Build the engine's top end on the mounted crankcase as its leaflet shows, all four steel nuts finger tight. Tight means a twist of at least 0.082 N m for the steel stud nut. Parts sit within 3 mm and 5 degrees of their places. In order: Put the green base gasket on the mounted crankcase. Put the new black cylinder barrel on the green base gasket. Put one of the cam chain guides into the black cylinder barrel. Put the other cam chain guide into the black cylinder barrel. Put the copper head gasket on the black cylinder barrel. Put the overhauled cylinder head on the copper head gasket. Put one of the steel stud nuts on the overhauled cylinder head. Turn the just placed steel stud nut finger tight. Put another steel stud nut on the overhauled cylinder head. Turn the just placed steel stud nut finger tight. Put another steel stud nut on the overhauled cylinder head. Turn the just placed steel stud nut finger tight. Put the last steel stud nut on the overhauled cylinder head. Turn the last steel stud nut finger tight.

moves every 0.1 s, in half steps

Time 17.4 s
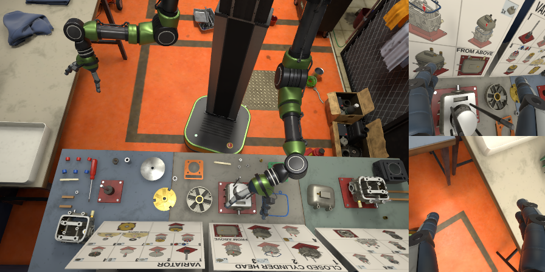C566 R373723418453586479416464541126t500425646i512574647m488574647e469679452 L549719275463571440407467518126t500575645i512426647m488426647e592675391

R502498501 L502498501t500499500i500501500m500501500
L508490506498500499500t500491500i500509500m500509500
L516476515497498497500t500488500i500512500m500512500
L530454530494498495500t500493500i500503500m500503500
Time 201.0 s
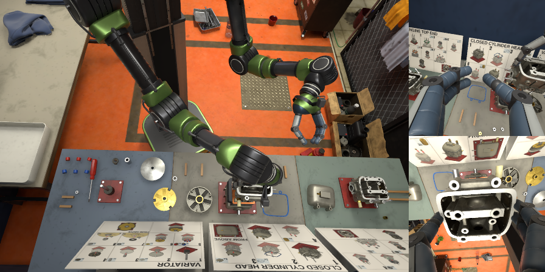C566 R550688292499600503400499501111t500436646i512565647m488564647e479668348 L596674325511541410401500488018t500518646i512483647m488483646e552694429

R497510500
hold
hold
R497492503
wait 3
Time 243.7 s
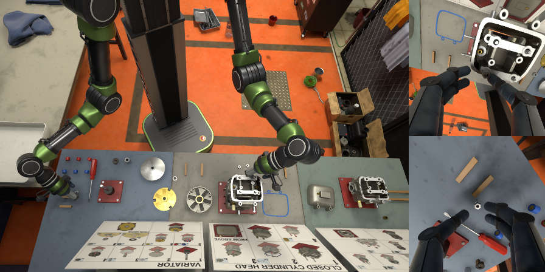C566 R371758299500600500426500567025t500478645i512520647m488520647e412697378 L560707305500600500401500485028t500527647i512481646m488481646e550671387

L512502510t500492498
L515502507t500492498
L517502504t500491498
L520500498t500490498
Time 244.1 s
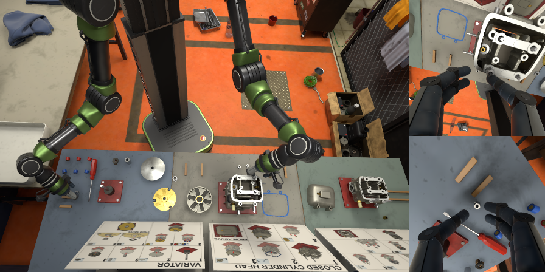C566 R371757299500600500426500567025t500478645i512520647m488520647e412697378 L562707306500600500401500486027t500525647i512481646m488481646e550671388

L521500494t500490498
L519500487t500489497
L515500481t500494498
L505498481
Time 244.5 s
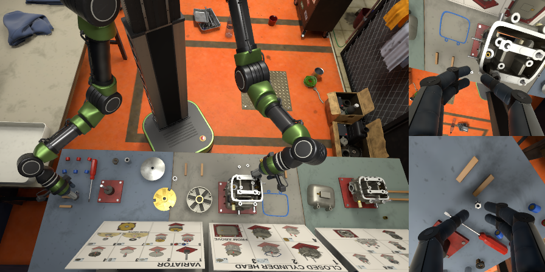C566 R372757299500600500426500567025t500478645i512520647m488520647e413697378 L565708304500600500401500485016t500515644i512481646m488481646e552669386

L497498485t500503501
L490496490t500505501
L488498493t500506502
L485500496t500508502
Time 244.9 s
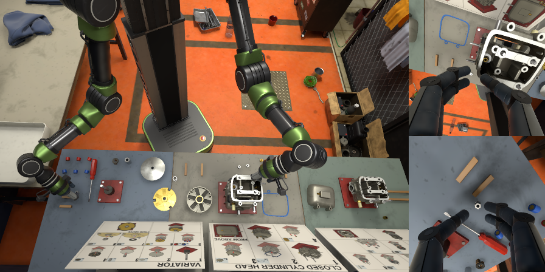C566 R372757299500600500426500567025t500478645i512520647m488520647e413697378 L564707301501600500401501485016t500514644i512481646m488481646e552667384

L483500499t500509502
L482500500t500510503
L482500506t500511503
L483500512t500512503
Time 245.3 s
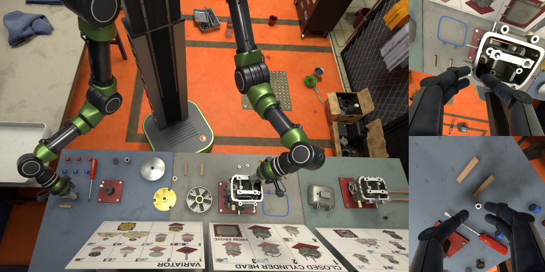C566 R372757298500600500426500567025t500478645i512520647m488520647e412697378 L562707300501600500401501485020t500519645i512481646m488481646e551667384

L486498517t500511503
L491498521
L496496520
L500498518t500497499
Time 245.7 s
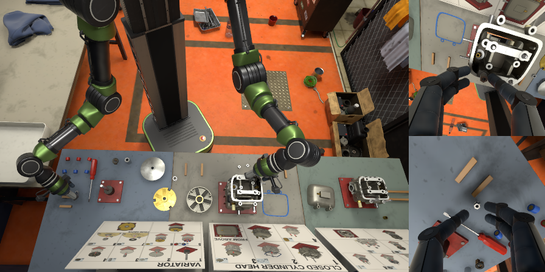C566 R371757299500600500426500567025t500478645i512520647m488520647e412697378 L560707303501600500401501485029t500527647i512481646m488481646e550670386

L503498515t500494498
L496502515t500493498
L490504515t500493498
L490502512t500493498
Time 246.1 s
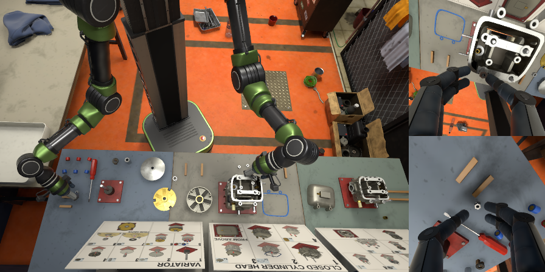C566 R371757299500600500426500567025t500478645i512520647m488520647e412697378 L559707305501600500401501485023t500522645i512481646m488481646e549672387

L495500509t500494499
hold
hold
hold
L512498502
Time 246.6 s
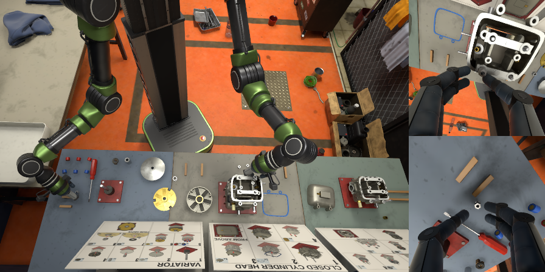C566 R371757299500600500426500567025t500478645i512520647m488520647e412697378 L558708305501600500401501485019t500518645i512481646m488481646e549672388

L522496502t500500501
L524498502t500501500
L523500501
L520500498t500496498
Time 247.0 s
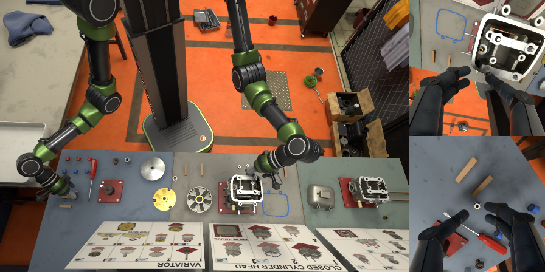C566 R371757299500600500426500567025t500478645i512520647m488520647e412697378 L560707306500600500401500486025t500523647i512481646m488481646e550671388

L518500497
L518500491t500492498
L519498487t500490498
L518498481t500488497
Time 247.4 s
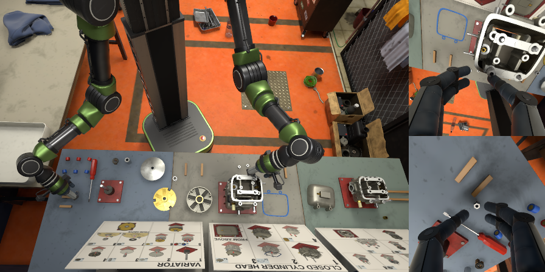C566 R371757299500600500426500567025t500478645i512520647m488520647e412697378 L562708306500600501401500486028t500527647i512481646m488481646e551670387

L516498477t500486497
L513500472t500485496
L508500468t500483495
L504500467t500482495
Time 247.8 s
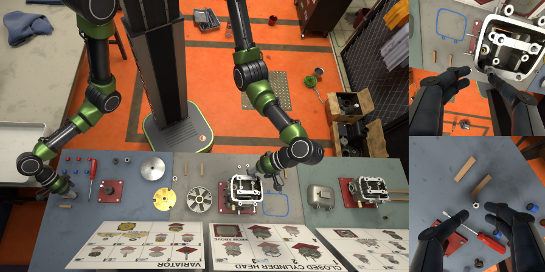C566 R371757300500600500426501567025t500478645i512520647m488520647e412697378 L562707305500600502401500488029t500528647i512481646m488481646e551668385

L504500470t500480494
L506500479t500478494
L504500498t500479494
L497494513
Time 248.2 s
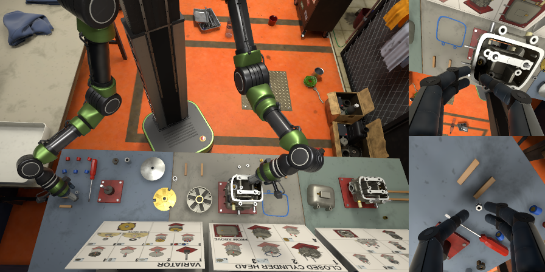C566 R372758297500600500426500567025t500478645i512520647m488520647e413697378 L562708299500600501401500485012t500510642i512481646m488481646e551667383

L490490518t500501500
L490490515t500511503
L493496512t500514504
L494500511t500517505
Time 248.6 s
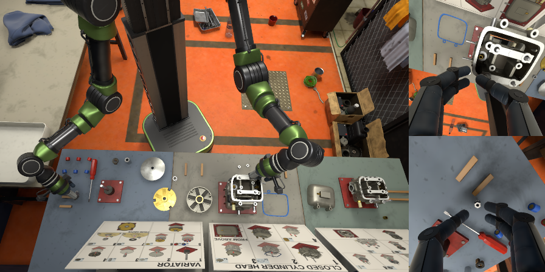C566 R372757299500600500426500567025t500478645i512520647m488520647e413697378 L562706302501600499401501485009t500507641i512481646m488481646e551669385

L494502513t500519506
L496504517t500520506
L498508519t500521506
L497510516t500522506
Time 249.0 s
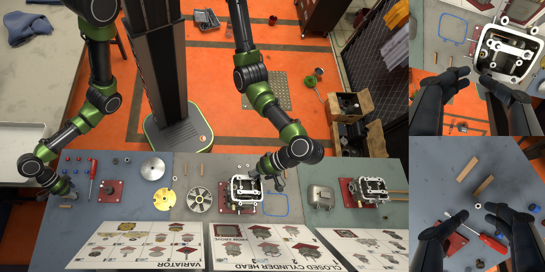C566 R372757299500600500426500567025t500478645i512520647m488520647e412697378 L562705304501600499401501485014t500513642i512481646m488481646e551670386

L497514513t500522506
L498516512t500523506
L500518510t500523506
L499518507t500524505
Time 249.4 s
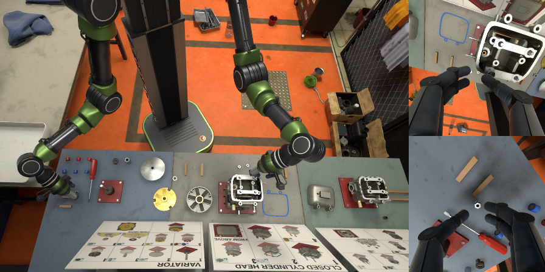C566 R372757299500600500426500567025t500478645i512520647m488520647e412697378 L563705305501600498401500484018t500517644i512481646m488481646e551671387

L502518504t500523505
L503520500t500523504
L504520495t500522504
L500520490t500521504
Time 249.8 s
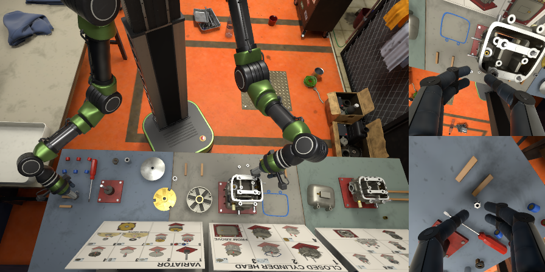C566 R372757299500600500426500567025t500478645i512520647m488520647e412697378 L564705305500600499401500485023t500521645i512481646m488481646e552669386

L497520485
L492520481t500518504
L487520481
L480518486t500517504
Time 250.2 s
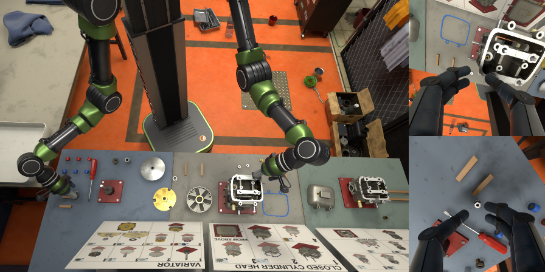C566 R372757299500600500426500567025t500478645i512520647m488520647e412697378 L565705302500600499401499485023t500521646i512481646m488481646e553667384

L477516494
L475514503t500517503
L480502509t500509501
L487496510t500494498
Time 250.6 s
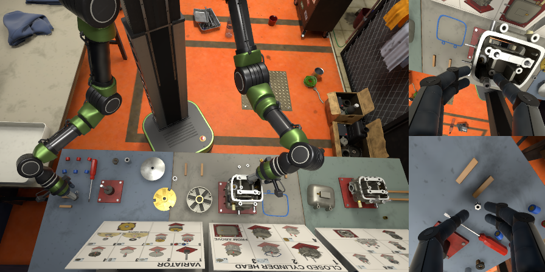C566 R371758298500600500426500568025t500478645i512520647m488520647e412697378 L561708300500600500401500485039t500538650i512481646m488481646e551668384

L495494509t500485497
L498496509t500484496
L500498510
L500496513t500493498
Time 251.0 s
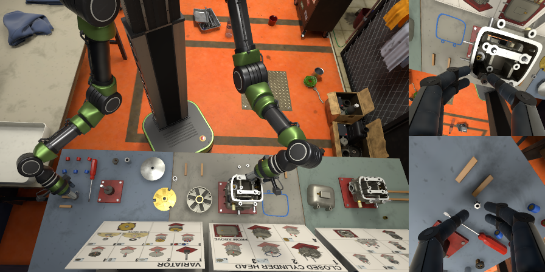C566 R371757299500600500426500568025t500478645i512520647m488520647e412697378 L560707302500600500401500485027t500526647i512481646m488481646e550669385

L502496517t500492498
L505496519t500492498
L508498519t500491498
L512500517t500490497
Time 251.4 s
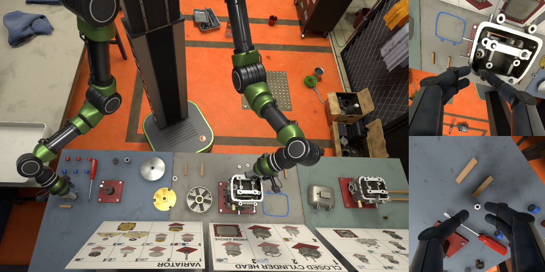C566 R371757299500600500426500568025t500478645i512520647m488520647e412697378 L560707304501600500401500485027t500525646i512481646m488481646e550671386

L514502514t500489497
L515502510t500488497
L516504506t500488497
L517502501t500487497
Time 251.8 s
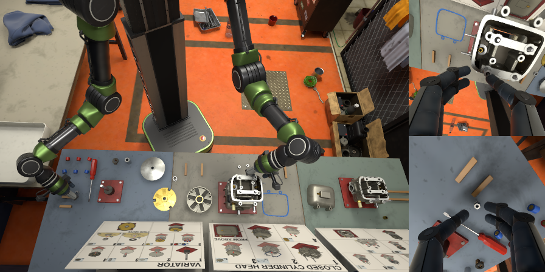C566 R371757299500600500426500567025t500478645i512520647m488520647e413697378 L561707306500600500401500486025t500523646i512481646m488481646e550671388

L519500495
L520500491t500489497
L516498487t500495498
L509498486t500502500
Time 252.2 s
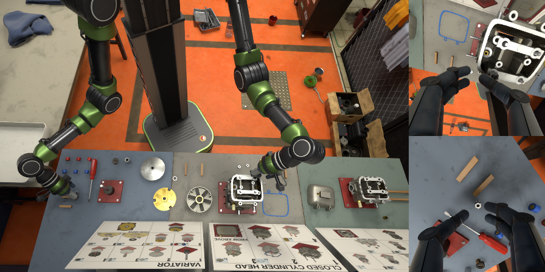C566 R372757299500600500426500567025t500478645i512520647m488520647e413697378 L564708304500600500401500485013t500511643i512481646m488481646e552670386

L505498488t500507502
L510496490t500508502
L515498494t500509502
L515500497t500508502
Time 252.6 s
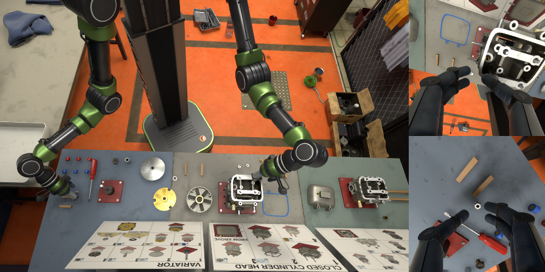C566 R371757299500600500426500567025t500478645i512520647m488520647e412697378 L565707302501600500401500485019t500518645i512481646m488481646e553667384

Lt500506502
Lt500501501
Lt500499500
Lt500498499
hold
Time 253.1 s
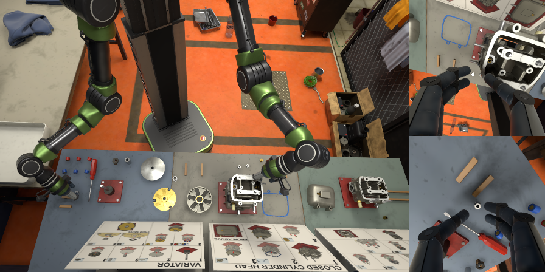C566 R371757299500600500426500567025t500478645i512520647m488520647e412697378 L566708302501600500401501485022t500521646i512481646m488481646e553667384

L493498502
L480498499
L473498498
L475498503
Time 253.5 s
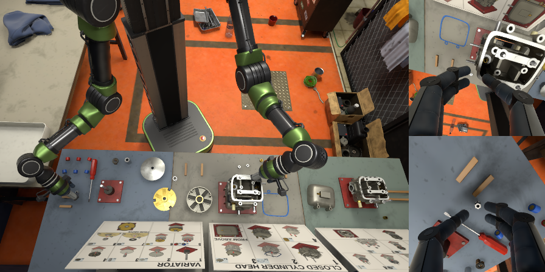C566 R372757299500600500426500567025t500478645i512520647m488520647e412697378 L564707301501600500401501485018t500516644i512481646m488481646e552667384

L478498505
L481498508t500506502
L484498510t500508503
L486498514t500511504
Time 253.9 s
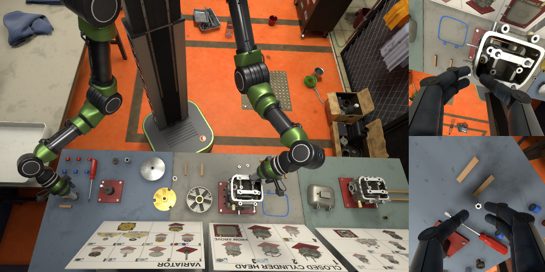C566 R372757298500600500426500567025t500478645i512520647m488520647e412697378 L562707300501600499401501484014t500512643i512481646m488481646e551668384

L488498518t500513504
L487498523t500515504
L487498525t500516504
L489498530t500518504
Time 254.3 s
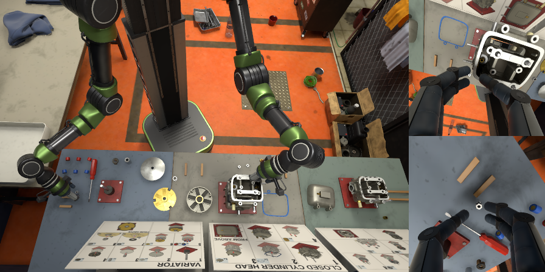C566 R372758298500600500426500567025t500478645i512520647m488520647e412697378 L562707301501600498401501484014t500513643i512481646m488481646e551669385

L489498532t500519505
L489500535t500521505
L489502535t500521504
L491504536t500522504
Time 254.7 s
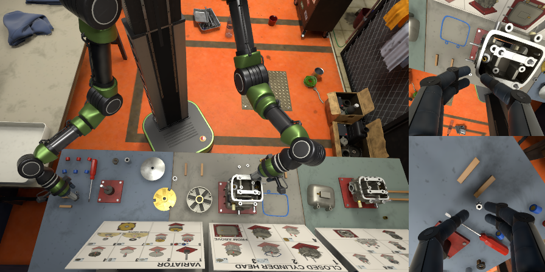C566 R372757298500600500426500567025t500478645i512520647m488520647e413697378 L564706303501600499401501483015t500514644i512481646m488481646e551671387

L489506532t500523504
L494510513t500524504
L499508494t500521503
L510506488t500504500
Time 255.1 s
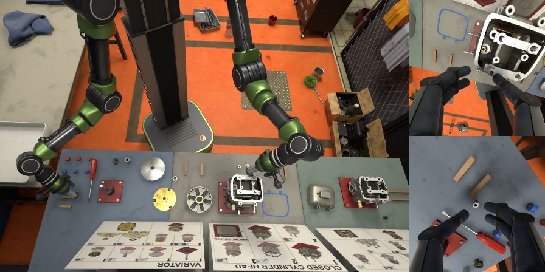C566 R371757300500600500426500568025t500478645i512520647m488520647e412697378 L562707306501600499401501485038t500536648i512481646m488481646e551671388

L515502489t500488498
L515500494t500484497
L512498495t500481497
L510498490t500478496
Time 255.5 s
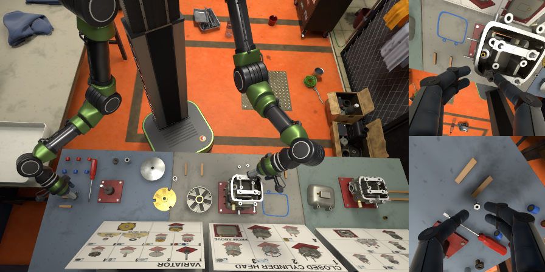C566 R371757299500600500426500568025t500478645i512520647m488520647e412697378 L562707304500600500401500486037t500535648i512481646m488481646e551669386

L507498488t500476495
L505498488t500474494
L502500494t500473493
L500500500t500475492
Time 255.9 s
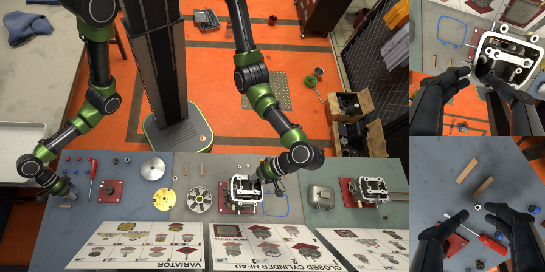C566 R371758298500600500426500567025t500478645i512520647m488520647e413697378 L562708300500600500401500485018t500516645i512481646m488481646e551667384

L497498510t500481493
L491494511t500500501
L488494508t500511504
L489496507t500513505
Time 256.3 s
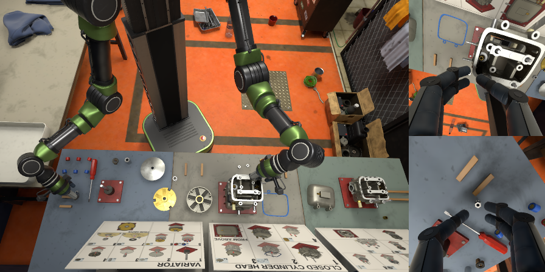C566 R372757299500600500426500567025t500478645i512520647m488520647e413697378 L562707302501600499401501485009t500507641i512481646m488481646e551668385

L492498509t500515504
L491498514t500517505
L490498518t500519505
L489498520t500521505
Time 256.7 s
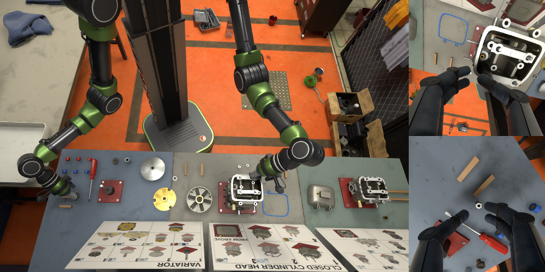C566 R372757299500600500426500567025t500478645i512520647m488520647e413697378 L562706303501600499401501485011t500510642i512481646m488481646e551669386

L485502519t500523506
L476508517t500524506
L473514514t500524505
Lt500526506
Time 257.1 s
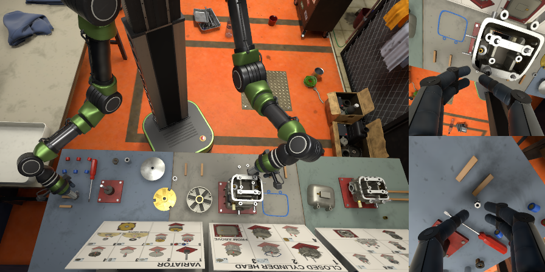C566 R372757299500600500426500567025t500478645i512520647m488520647e412697378 L560705306501600499401501484014t500513642i512481646m488481646e550671387

Lt500528506
Lt500514503
Lt500491499
Lt500485498
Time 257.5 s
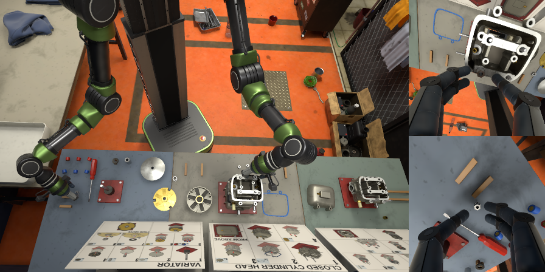C566 R371758298500600500426500568025t500478645i512520647m488520647e412697378 L558707305501600500401500485033t500531648i512481646m488481646e549672388

Lt500484497
L502498504t500492498
L498496499t500496499i500501500m500501500
L494492492t500496498i500504499m500504499
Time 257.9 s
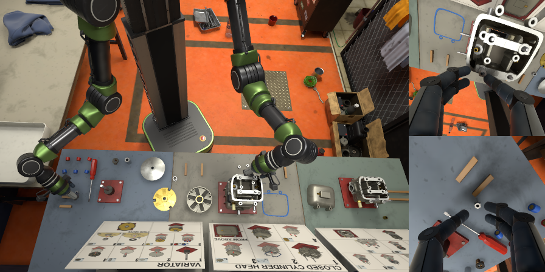C566 R371757299500600500426500567025t500478645i512520647m488520647e412697378 L558707305500600500401500485021t500520645i512481646m488481646e549672388

L493490489t500498500i500501500m500501500
L492494488t500495498i500503499m500503499
L495498491499474502500t500493498i500504499m500504499
L497502495499436502500t500502501i500499501m500499501
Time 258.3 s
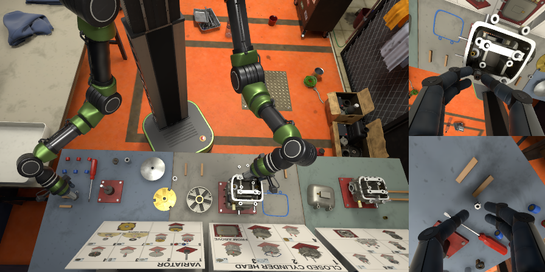C566 R371757299500600500426500567025t500478645i512520647m488520647e412697378 L557707303500600500403500477012t500514644i512485645m488485645e548671386

L500502500500404500500t500505502
L500500503500388500500t500506502
L499498502500384500500t500502501
L500498500497384500500
